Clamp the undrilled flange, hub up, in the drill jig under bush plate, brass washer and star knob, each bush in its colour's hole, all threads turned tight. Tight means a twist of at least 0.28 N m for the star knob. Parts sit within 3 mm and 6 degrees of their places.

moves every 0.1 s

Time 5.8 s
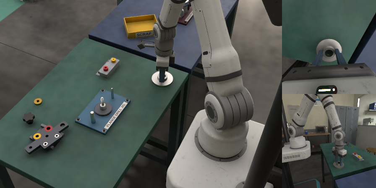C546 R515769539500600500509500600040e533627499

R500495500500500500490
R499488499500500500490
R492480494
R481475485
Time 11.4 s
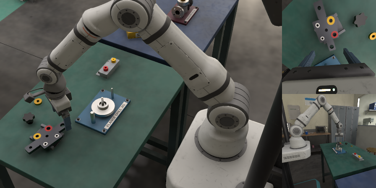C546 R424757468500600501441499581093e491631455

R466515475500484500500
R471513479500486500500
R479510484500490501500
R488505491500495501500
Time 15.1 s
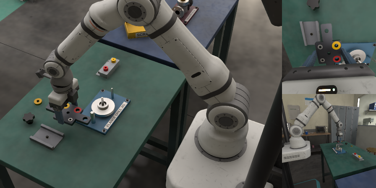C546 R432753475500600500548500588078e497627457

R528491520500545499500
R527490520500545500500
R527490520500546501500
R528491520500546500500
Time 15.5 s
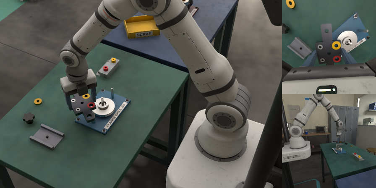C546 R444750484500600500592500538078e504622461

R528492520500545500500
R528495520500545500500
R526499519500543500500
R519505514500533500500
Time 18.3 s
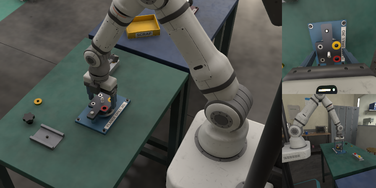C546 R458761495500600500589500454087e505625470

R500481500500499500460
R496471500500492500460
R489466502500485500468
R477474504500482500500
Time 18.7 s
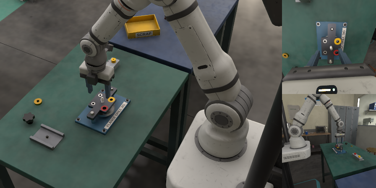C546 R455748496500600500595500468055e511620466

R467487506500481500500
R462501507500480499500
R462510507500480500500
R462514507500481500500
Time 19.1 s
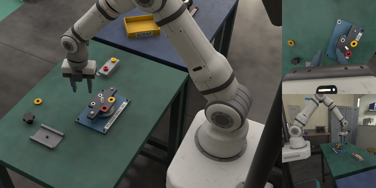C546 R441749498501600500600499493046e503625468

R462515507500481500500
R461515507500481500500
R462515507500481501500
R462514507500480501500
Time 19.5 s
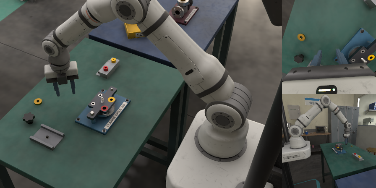C546 R423756501501600500597499525046e491637471

R462514507500480501500
R461515507501481500500
R462515507501481500500
R462515507500481501500
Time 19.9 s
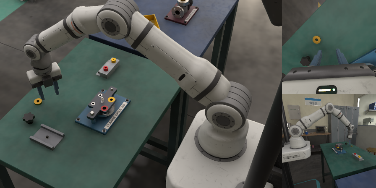C546 R406762504501600500585499552046e480651473

R463514507500481501500
R469512506500485501500
R477509504500490500500
R488504502500495500500
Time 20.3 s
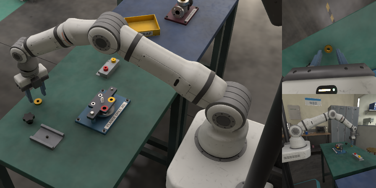C546 R395767506501600500574499568046e473666475

hold
hold
hold
hold
hold
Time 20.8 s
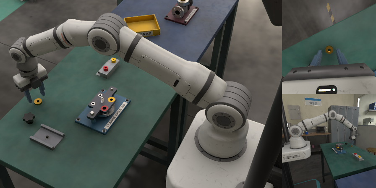C546 R394767506501600500573499568046e472667475

R500506500
R501512499
R501514499
R501511500
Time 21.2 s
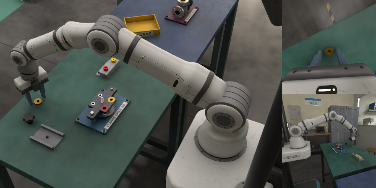C546 R395771506501600500573499568046e471669475

R500507500
hold
hold
hold
hold
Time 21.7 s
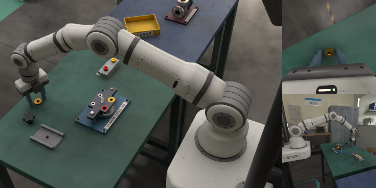C546 R394773506501600500573499568046e471670475

R500499500500500501460
R501499500500500501460
R501499500500500500460
R500500500500500500467
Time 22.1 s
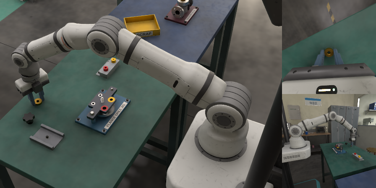C546 R395773506500600500573500568029e471669475

hold
hold
R501499500
R502491500500499499500
R504481499500497500500
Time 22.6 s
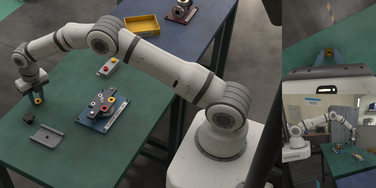C546 R395773506500600500573500568028e472669475

R513473497500491500500
R525470495500485500500
R535474494500482500500
R540481493500481500500
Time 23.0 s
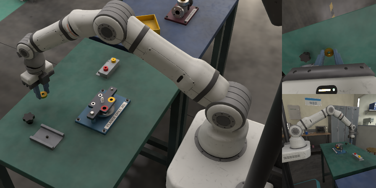C546 R404760504500600500559500581028e479653473

R543487492500481499500
R544488492500481499500
R544489492500481499500
R543489492500481499500
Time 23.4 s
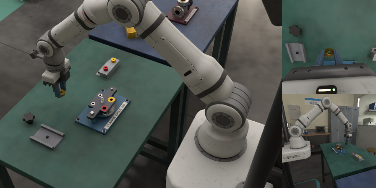C546 R422755501500600500533500594028e490638471

R543489492500481500500
R543488492500481500500
R544488492500481499500
R543490492500481499500
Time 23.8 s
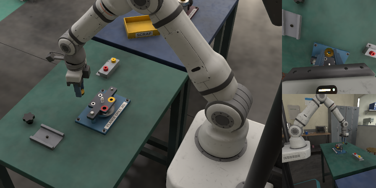C546 R441750498500600500505500600028e502626468

R542493492500481499500
R540497493500483500500
R529504495500487500500
R516510497500492499500
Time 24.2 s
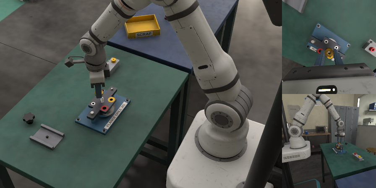C546 R457749495500600500481500598028e511620466

R506508499500496499500
hold
hold
hold
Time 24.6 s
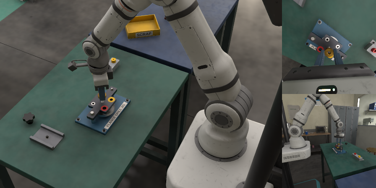C546 R459751495500600500477500597028e511620466

R499503500
R499506500
R499508500
R500508500
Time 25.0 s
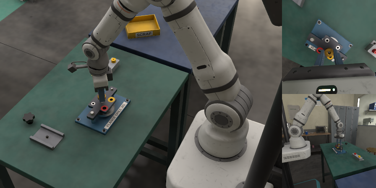C546 R458754495501600500477500597028e509621467

R500509500
R500510500
R500510500
R500507500
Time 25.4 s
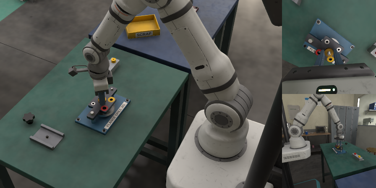C546 R458758495500600500477500597028e507623468

R500504500
R500502500
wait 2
R500502500500500500510
hold
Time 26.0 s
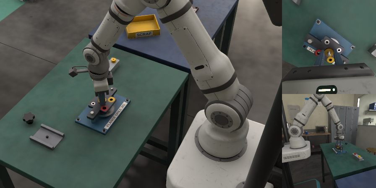C546 R458758495500600500477500597028e506623469

hold
hold
hold
hold
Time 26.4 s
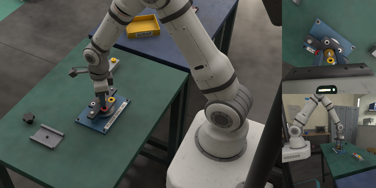C546 R458759495500600500477500597038e506624469

R500495500
R500486500
R497475499500495500515
R492466498500488500500
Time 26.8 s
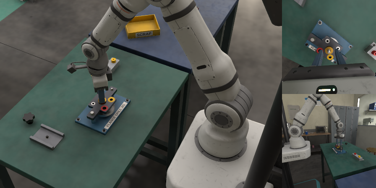C546 R458753495500600500474500597038e509621467

R482469496500483500500
R471480494500481500500
R463494493500480500500
R460504493500480500500
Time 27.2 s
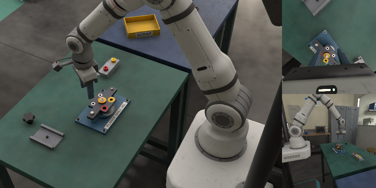C546 R444745492500600500446500584053e508621464

R460510493500481500500
R460512492500481500500
R461513492500481500500
R461512493500481501500
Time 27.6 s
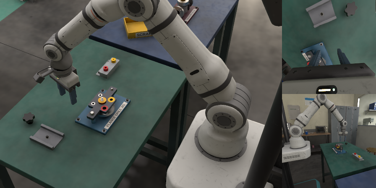C546 R430749489501600500427501568053e496629464

R461512493500481501500
R461512492500481501500
R460512492500481501500
R460512493500481500500
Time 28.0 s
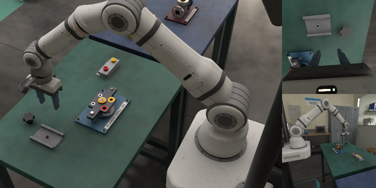C546 R410755485500600500409500542053e485640463

R460512493500480500500
R460513492500480501500
R465511493500484501500
R473509494500488501500
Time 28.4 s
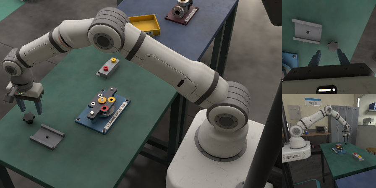C546 R395760482501600500401501517053e475654462

R482505497500493501500
R492502499500497500500
hold
hold
hold
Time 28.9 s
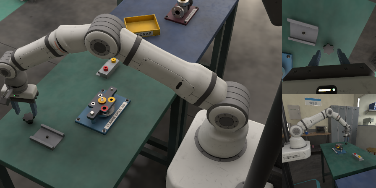C546 R392761481501600500401501512053e472659462

hold
R501505500
R502510499
R501513499
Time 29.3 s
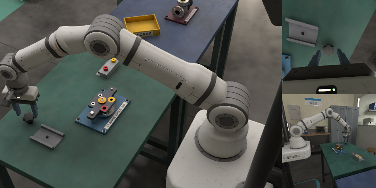C546 R392764481500600500401500512053e472659462

R500513500
R500512500
R500509500500501501500
R501504500
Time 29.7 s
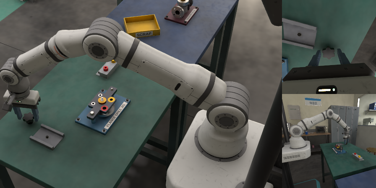C546 R392769481500600500401500513053e470662462

R501501500
hold
hold
R500500500500500500460
R500500500500500500460
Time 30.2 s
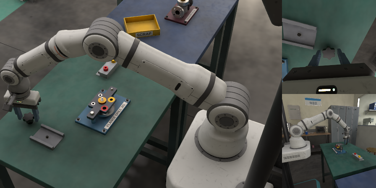C546 R392769481500600500401500513051e470662462

R500499500500500500460
R500499500500500500460
R500500500500500500462
hold
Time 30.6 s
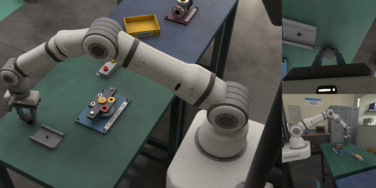C546 R392769481500600500401500513037e470662462

R502496500
R504489500
R512482502500496500500
R525480505500489500500
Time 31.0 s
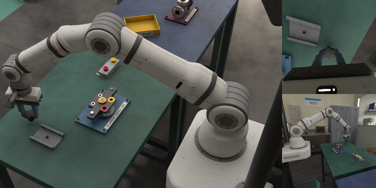C546 R395764482500600500400500508037e472658462

R537481508500484500500
R543483508500482499500
R544484508501482499500
R544485508501482499500
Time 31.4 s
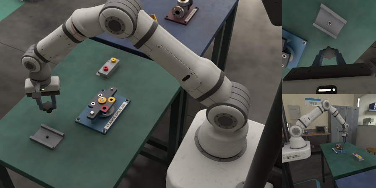C546 R413757486500600501402500482037e483642463

R544485508500482500500
R544485509500481500500
R543486509500481499500
R543486508500482499500
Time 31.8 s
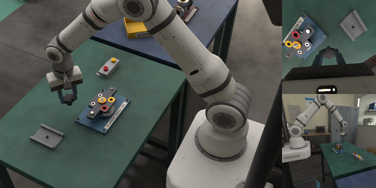C546 R432751489500600501410500456037e495630464

R543485508500482499500
R544485509500482499500
R543488508500482499500
R542492508500483500500
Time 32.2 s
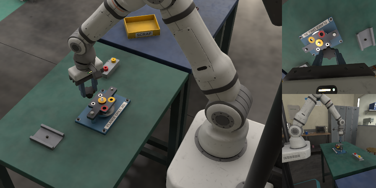C546 R450745493500600500425500434037e508621464

R534499506500486500500
R522506504500491499500
R510509502500495499500
hold
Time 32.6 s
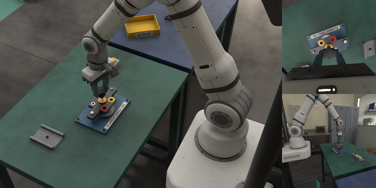C546 R458747495500600500434500425037e513618465

hold
hold
hold
R500502500
R500505500
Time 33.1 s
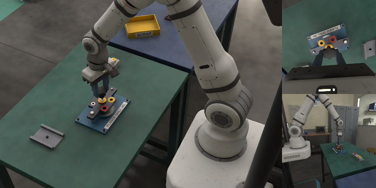C546 R458747495500600500434500425037e513618465

R500507500
R500507500
R500507500
R500506500
